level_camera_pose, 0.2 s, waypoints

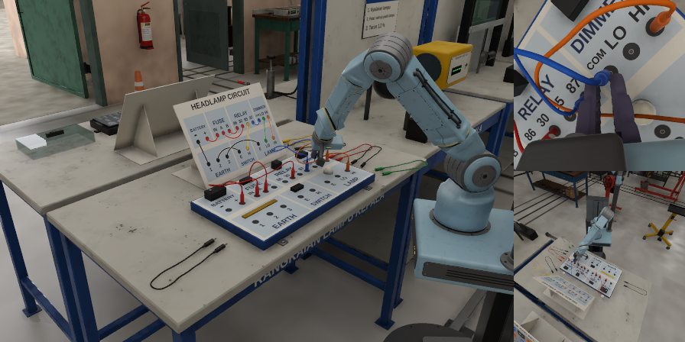R 204 613 1412, -14 85 51, 98 7 17, 11. Base. Camera 666, 0 43 90, 100 0 0
R551653603486585551598507517011 B500500500

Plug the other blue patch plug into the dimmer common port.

R551654603486585551598506517000
